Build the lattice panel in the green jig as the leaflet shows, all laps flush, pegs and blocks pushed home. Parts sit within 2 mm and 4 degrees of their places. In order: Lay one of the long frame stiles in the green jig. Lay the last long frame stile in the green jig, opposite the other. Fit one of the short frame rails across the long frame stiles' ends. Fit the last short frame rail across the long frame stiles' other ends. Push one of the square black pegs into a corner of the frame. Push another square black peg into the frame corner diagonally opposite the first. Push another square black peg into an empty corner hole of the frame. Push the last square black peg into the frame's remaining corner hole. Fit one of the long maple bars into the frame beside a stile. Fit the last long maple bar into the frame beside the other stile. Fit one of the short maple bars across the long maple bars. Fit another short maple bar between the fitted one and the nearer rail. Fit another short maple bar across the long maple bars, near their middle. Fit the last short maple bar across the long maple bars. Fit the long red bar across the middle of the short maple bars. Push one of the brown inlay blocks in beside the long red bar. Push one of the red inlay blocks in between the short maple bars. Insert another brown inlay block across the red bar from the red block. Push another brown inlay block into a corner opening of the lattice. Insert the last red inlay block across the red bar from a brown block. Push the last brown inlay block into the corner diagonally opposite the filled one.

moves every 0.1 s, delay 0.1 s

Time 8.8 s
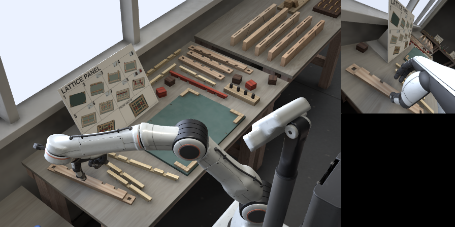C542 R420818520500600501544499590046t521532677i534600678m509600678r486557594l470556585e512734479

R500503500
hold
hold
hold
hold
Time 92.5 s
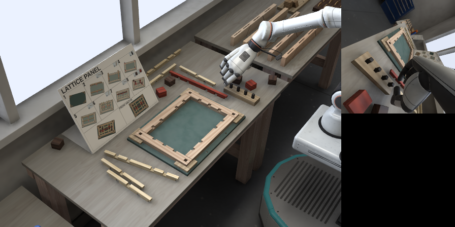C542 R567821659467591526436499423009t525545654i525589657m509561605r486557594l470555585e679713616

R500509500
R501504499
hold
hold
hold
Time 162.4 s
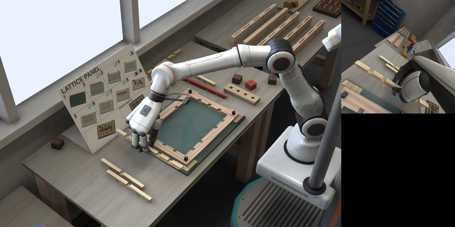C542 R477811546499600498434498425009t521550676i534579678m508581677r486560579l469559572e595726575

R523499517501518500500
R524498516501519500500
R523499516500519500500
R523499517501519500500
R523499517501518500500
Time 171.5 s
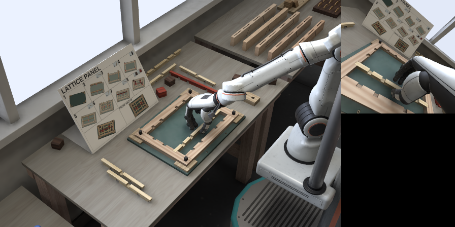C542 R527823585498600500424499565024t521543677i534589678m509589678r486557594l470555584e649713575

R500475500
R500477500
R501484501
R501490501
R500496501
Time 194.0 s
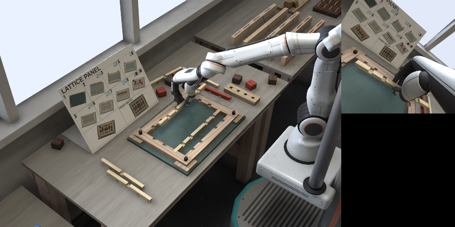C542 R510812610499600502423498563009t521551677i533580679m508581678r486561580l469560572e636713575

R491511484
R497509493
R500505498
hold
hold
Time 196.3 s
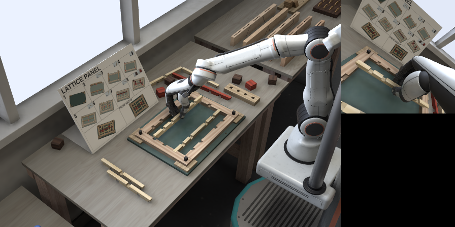C542 R506819601507600493423510563009t522551676i533581679m508581678r486561580l469560572e627714576

R501504501
R502504501
R502503501
R501503500
R500504500
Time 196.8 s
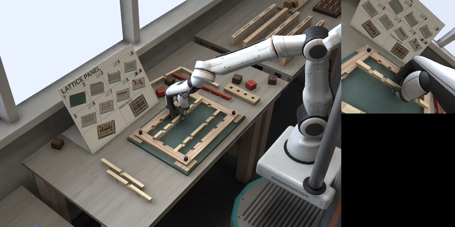C542 R507822602507599493423510563009t522551676i533581679m508581678r486561580l469560572e626714576

R500504500
R499502502
R499500503
R498500503500500501500
R499501502501500502500
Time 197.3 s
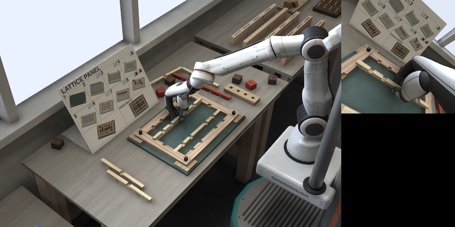C542 R506823602507599493423510563009t522551676i533581679m508581678r486561580l469560572e624714576

R501501500504500504500
R503501498505500506500
R504502498505500506500
R503503498504500505500
R502502498
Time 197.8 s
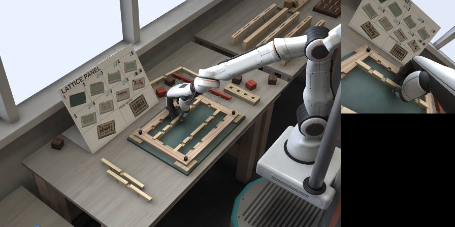C542 R506825602499600500423500563009t522551676i533581679m508581678r486561580l469560572e627714576

hold
hold
Rt501507498i499495499m500497499
Rt500499500i500499500m500499500
Ri500501500m500501500
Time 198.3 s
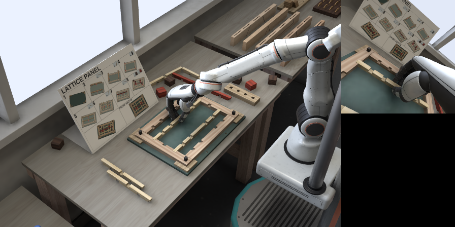C542 R506825602498600501423498563010t522550676i534581679m508582678r486561580l469560572e628714575

Rt500499500i500502500m500502500
Rt500498500
Rt500497500i500503500m500503500
Rt500494500i500507499m500506500r500497504l501497503
Rt500496500i500506499r500496505l500498504
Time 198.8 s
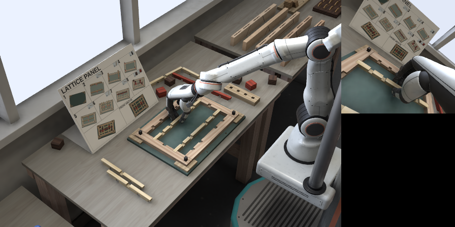C542 R506825602498600501423498563017t521547677i534584679m509585678r486561580l469559573e628714575

Rt500498500r500498509l501497508
Ri500501500r500499506l500499505
hold
Rr500500503l501500502
Rr500500503l501500502
Rr500500503l501500502
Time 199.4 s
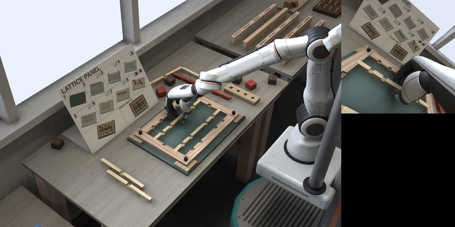C542 R506825602498600501423498563025t521544677i534590678m509590678r486557589l469556580e628714575

Rr500500503l500500503
R501497501
R501492501
R501483501
R501474503
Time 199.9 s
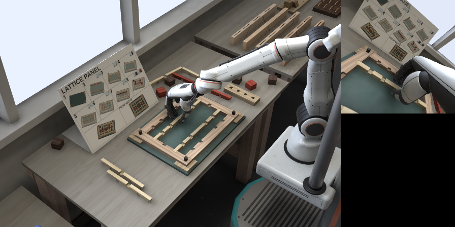C542 R506823602498600501423498563025t521544677i534589678m509590678r486557594l469556584e629714575

R500471512500501500500
R499475526500502500500
R498484539499503499500
R497493548499504499500
R495498550500504500500
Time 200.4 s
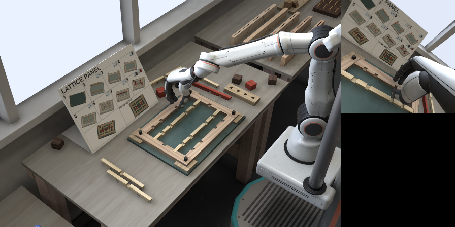C542 R505811615499600500425499566025t521544677i534589678m509590678r486557594l469556584e631713576

R494499552501504500500
R491498551501504500500
R489499550501504500500
R487499552501504500500
R486499550501504500500
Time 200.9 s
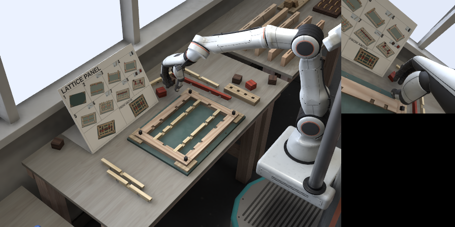C542 R500811642500600499430501571025t521544677i534589678m509590678r486557594l469556584e620716583

R484499550502504501500
R483499548502503501500
R482501548501503501500
R483504544501503501500
R486509538
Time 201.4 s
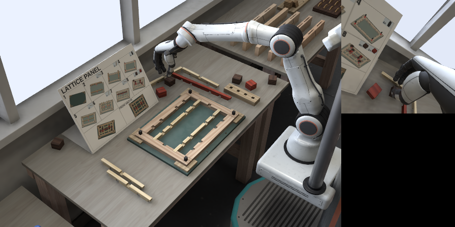C542 R490812669500600499434501575025t521544677i534589678m509590678r486557594l469556584e605723595

R490513528502502501500
R494514517
R498512508
R500507502
hold
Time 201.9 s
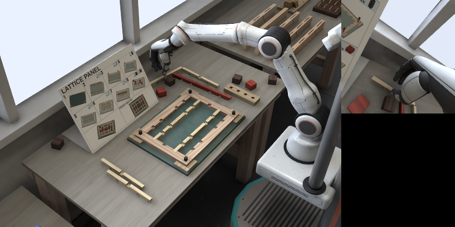C542 R486818680500600500435500576025t521544677i534589678m509590678r486557594l469556584e597730603

hold
R500498499500500500500
hold
hold
hold
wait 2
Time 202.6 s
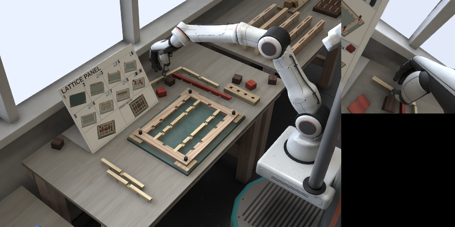C542 R486819680500600500436500576025t521544677i534589678m509590678r486557594l469556584e596730603

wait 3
R504502503
R507506507
R509511510
R508513510500499500500
R506512507
R503509502
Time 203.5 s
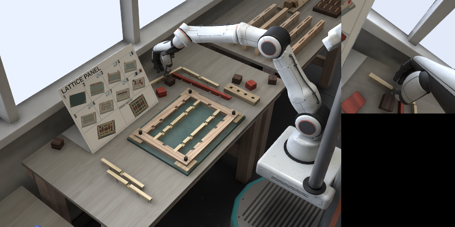C542 R489823684500600500435500576025t521544677i534589678m509590678r486557594l469556584e597731605

hold
hold
R501499500
hold
Rt500498500i500502500m500502500
R502500498
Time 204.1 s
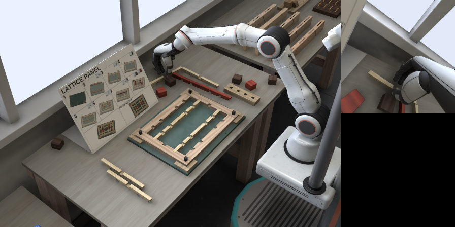C542 R489826684500600500435500576025t521544677i534589678m509590678r486557594l469556584e596731605

R504501496
R504500496
R504500496
hold
R502499499
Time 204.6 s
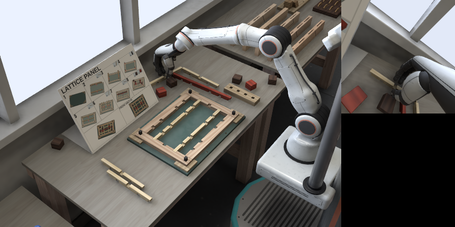C542 R491827683500600500435500576028t521542677i534591678m509592678r486557594l469556584e597730605

R500496501
R500493501
R500492501
R500491502
R500492501
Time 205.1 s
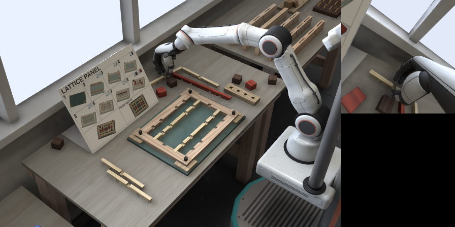C542 R490824683500600500435500576028t521542677i534591678m509592678r486557594l469556584e598730604

R500493500
hold
hold
hold
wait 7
R498499496t500503499i500498499m500498499
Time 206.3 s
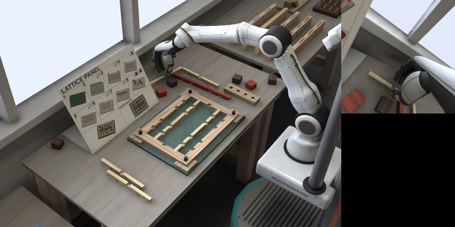C542 R490822683500600500435500576028t521542677i534591678m509592678r486557594l469556584e598730604

R495500493t501507498i500496499m500496498r500500498l501500498
R491501490t500503500i500499500m500498500r500499500l501500500
R490503491501500500500t501506499i499497500m500497499r500500498l501500498
R494508493t501509498i499496499m500496499r500500496l500500496
R498512497t500497501i500500501m500501500r500500501l500500501
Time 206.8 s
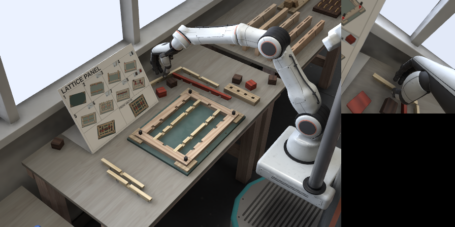C542 R487823680501600501435500576021t522547676i533589678m509589677r486557593l470556584e596731603

R501511500i501502501
R501508500t499492502l500500503
R502504500l500500501
hold
hold
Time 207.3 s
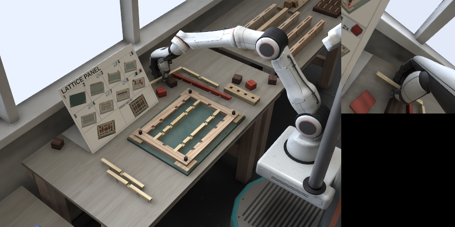C542 R486829679501600501435500576024t521544677i534589678m509589677r486557594l470556584e595732604

hold
Rt500503500i500496500m500498501
Rt500505500i500494500m500496501
Rt500505500i500494500m500495500
Rt500504500i500494500m500494500
Rt500504500i500494500m500494500
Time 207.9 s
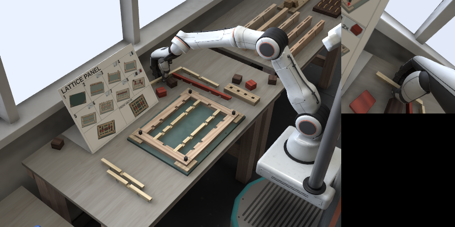C542 R486829679500600501435499576015t522548677i534584678m509586678r486557594l470556584e595732604

Rt500499500i500498499m500495500
Rt500501499i499497499m500499499
Rt500507498i499496498m500498498r500500499l500500499
Rt501514496i499494498m500496497r500500496l501500496
Rt501516496i499493498m500494498
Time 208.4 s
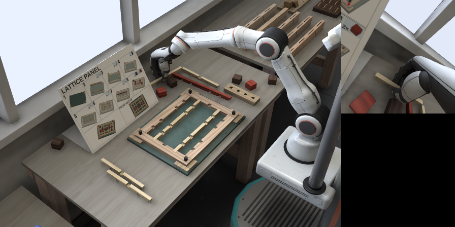C542 R486829679500600501435499576011t521548677i534580678m509581678r486557594l470556584e595732604

Rm500494498r500500496l501501496
Rr500500496l501501496
Ri498492497r500500496
Rr500501496l500501497
Rt502514496r499501496l500501497
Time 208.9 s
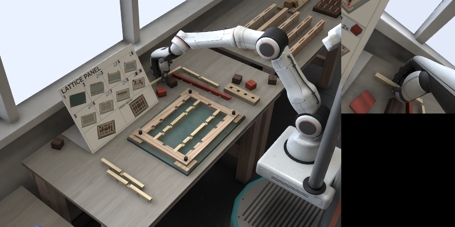C542 R486828679500600501435499576009t521550677i534580678m509581678r486557587l470557578e595732604

R501498500
R501494500m499494497r499501496l500501497
R501487500
R501475499
R503467497500498500500r500502498l500501499
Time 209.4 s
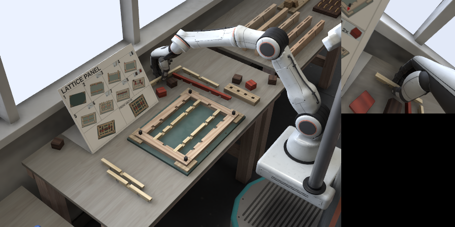C542 R486826679500600501435499576009t521550677i534580678m509581678r486558581l469559574e595731603

R508468491500493500500
R514474486500489500500
R518482482499485500500r500502499
R520490479499482500500
R522496477499481500500
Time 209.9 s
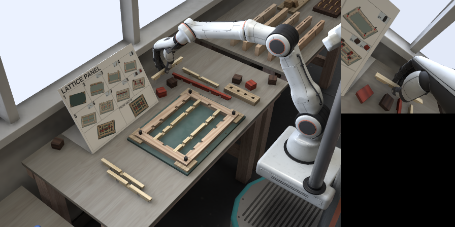C542 R491812674500600502424499565009t521550677i534580678m509581678r486560580l469560573e604725599

R522498477499481500500
R522500477499481500500
R522500477499481500500
R522500477498481499500
R522500477498481499500
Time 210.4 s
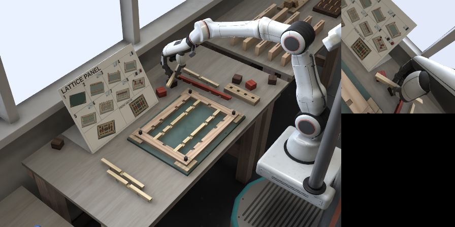C542 R502811662499600502406498534009t521550677i534580678m509581678r486561579l469560572e615719593

R522500477498481500500
R522500477498481500500
R522500477499481499500
R522500477499481499500
R522500477498480499500
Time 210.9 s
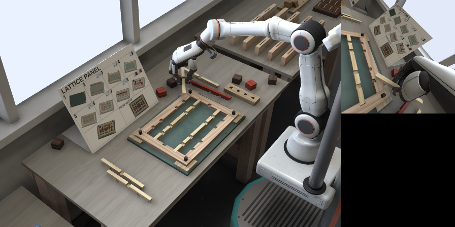C542 R513811649499600502400499499009t521550677i534580678m509581678r486561579l469560572e623716589

R522500477498481499500
R522501477498481499500
R522500477498481499500
R522500477498481499500
R522500476499481498500
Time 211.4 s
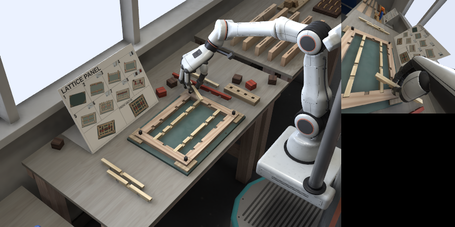C542 R524811637498600501407498464009t521550677i534580678m509581678r486561579l469560572e627715586

R519501475499481498500
R516501472498481498500
R511500464498481499500
R503500457499482499500
R493500451499486499500
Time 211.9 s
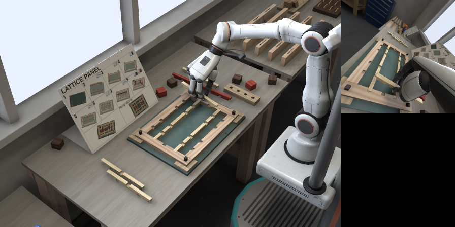C542 R533811622498600500425499434009t521550677i534580678m509581678r486561579l469560572e630714583

R483501450499490498500
R475500451498494499500
R471500455498497500500
R470502456
R470504459i499493498
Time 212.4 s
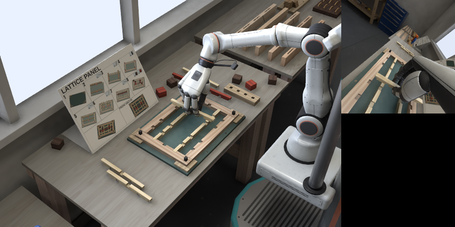C542 R523811596500600500437500422009t521550677i534580678m509581678r486561579l469560572e628714581

R475508467
R482511476
R490511486
R496509494
R500505498
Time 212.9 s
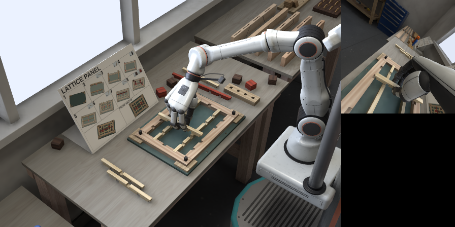C542 R511816580501600499438500422009t521550677i534580679m509581678r486561579l469560572e620715581

hold
hold
R501499501500500501500
hold
hold
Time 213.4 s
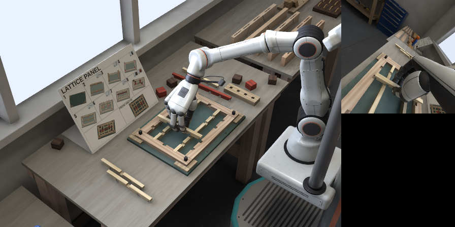C542 R511818580499600499438499422009t521550677i534580679m509581678r486561579l469560572e620715581

hold
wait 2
R503499499503503498500
R505500499506505496500
R504502499507503495500
R502504500506501495500
